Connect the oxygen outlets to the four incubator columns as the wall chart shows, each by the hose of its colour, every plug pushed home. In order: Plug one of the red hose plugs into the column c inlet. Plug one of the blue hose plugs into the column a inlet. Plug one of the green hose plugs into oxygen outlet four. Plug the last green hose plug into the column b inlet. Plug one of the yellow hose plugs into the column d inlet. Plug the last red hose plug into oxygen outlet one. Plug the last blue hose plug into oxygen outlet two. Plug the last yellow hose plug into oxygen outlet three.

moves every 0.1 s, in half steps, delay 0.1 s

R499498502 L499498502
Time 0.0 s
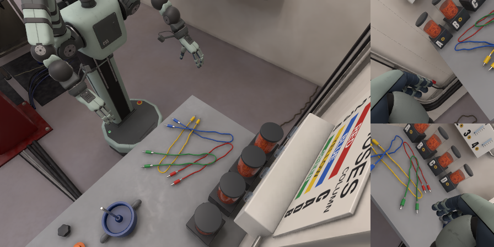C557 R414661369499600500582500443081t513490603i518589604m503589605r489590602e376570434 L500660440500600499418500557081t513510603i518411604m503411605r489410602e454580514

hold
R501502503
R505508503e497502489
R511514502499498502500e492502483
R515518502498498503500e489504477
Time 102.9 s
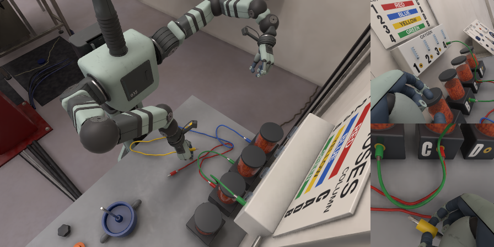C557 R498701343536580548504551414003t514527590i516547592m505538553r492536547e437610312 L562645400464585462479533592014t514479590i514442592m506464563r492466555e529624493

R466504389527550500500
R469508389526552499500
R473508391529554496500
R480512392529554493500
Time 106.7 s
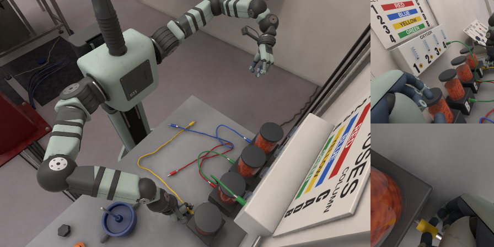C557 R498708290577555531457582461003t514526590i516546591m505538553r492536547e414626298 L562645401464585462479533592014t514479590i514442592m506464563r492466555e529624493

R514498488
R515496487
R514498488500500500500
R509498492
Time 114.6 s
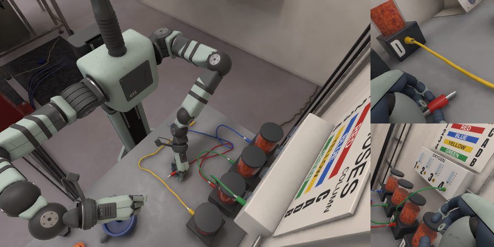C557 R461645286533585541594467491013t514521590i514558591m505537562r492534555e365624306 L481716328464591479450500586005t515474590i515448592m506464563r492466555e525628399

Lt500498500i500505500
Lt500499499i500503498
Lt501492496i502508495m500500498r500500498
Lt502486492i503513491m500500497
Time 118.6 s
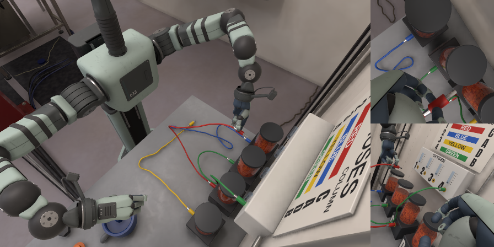C557 R461645286533585541594467491013t514521590i514558591m505537562r492534555e365624306 L544652340469542414477410464002t515472590i516452592m506462553r492464547e537609435

L595482475500492500500e470478439
L583486473e464482423
L560488477
L535494485
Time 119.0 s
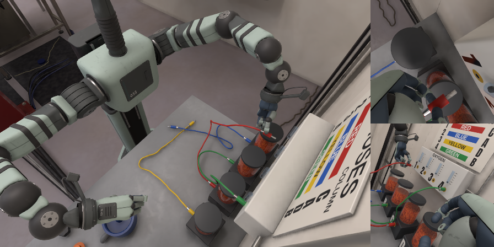C557 R461645286533585541594467491013t514521590i514558591m505537562r492534555e365624306 L562649334472542414478410463002t515472590i516452592m506462553r492464547e531606421

L516498497
L505498503
hold
hold
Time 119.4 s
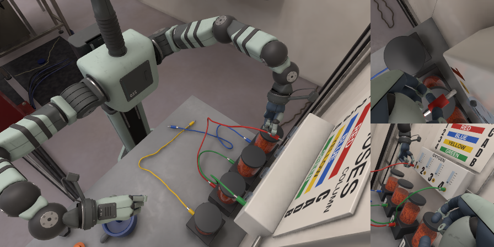C557 R461645286533585541594467491013t514521590i514558591m505537562r492534555e365624306 L564649334472542414478410463002t515472590i515452592m506462553r492464547e530606418

hold
hold
L495500504
hold
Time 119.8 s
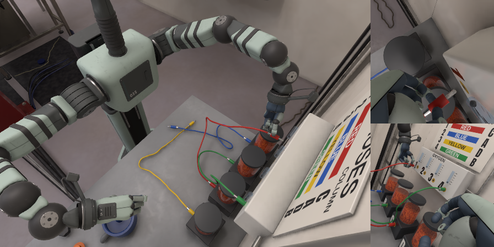C557 R461645286533585541594467491013t514521590i514558591m505537562r492534555e365624306 L564649333472542414478410463002t515472590i515452592m506462553r492464547e530606418

L497500505
hold
hold
hold
hold
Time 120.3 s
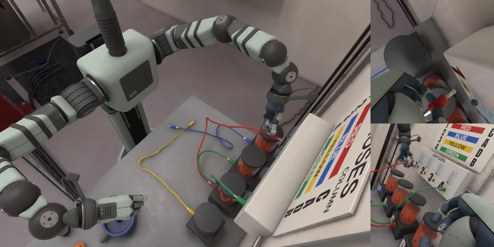C557 R461645286533585541594467491013t514521590i514558591m505537562r492534555e365624306 L564649333472542414478410463002t515472590i515452592m506462553r492464547e530606419

hold
hold
hold
hold
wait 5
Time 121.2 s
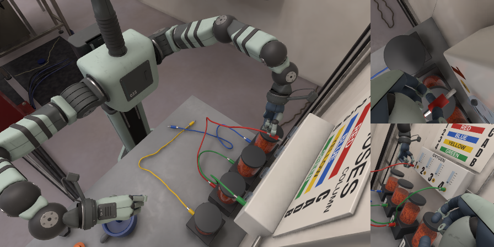C557 R461645286533585541594467491013t514521590i514558591m505537562r492534555e365624306 L564649333472542414478410463002t515472590i515452592m506462553r492464547e530606419

hold
hold
hold
hold
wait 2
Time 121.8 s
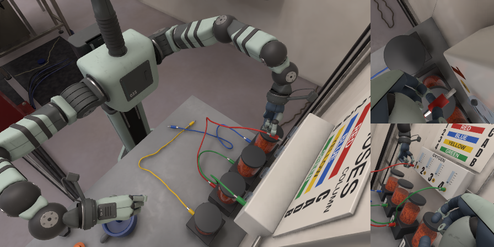C557 R461645286533585541594467491013t514521590i514558591m505537562r492534555e365624306 L564649333472542414478410463002t515472590i515452592m506462553r492464547e530606419

Lt502485492i503516488r500499500
hold
hold
hold
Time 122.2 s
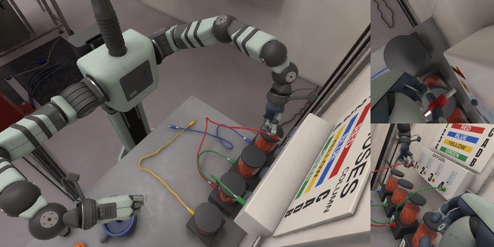C557 R461645286533585541594467491013t514521590i514558591m505537562r492534555e365624306 L564649333472542414478410463002t515472590i516452592m506462553r492464547e530606419

hold
hold
hold
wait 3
L500500503
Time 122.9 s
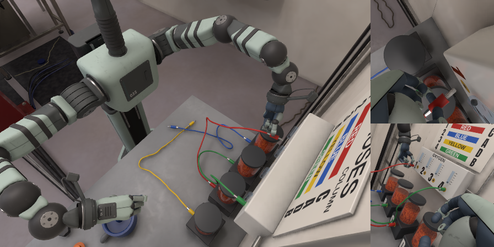C557 R461645286533585541594467491013t514521590i514558591m505537562r492534555e365624306 L564649333472542414478410463002t515472590i516452592m506462553r492464547e530606419

L501500502
L502500499
L505498496
L506498495
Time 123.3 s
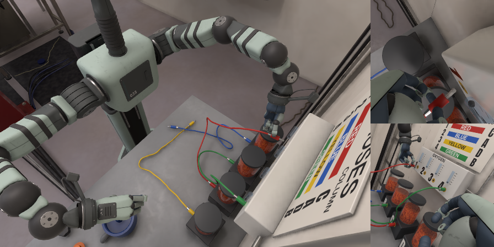C557 R461645286533585541594467491013t514521590i514558591m505537562r492534555e365624306 L564649332472542414478410463002t515472590i516452592m506462553r492464547e529607416

L506498495
L505500496
L506500498
L508500501
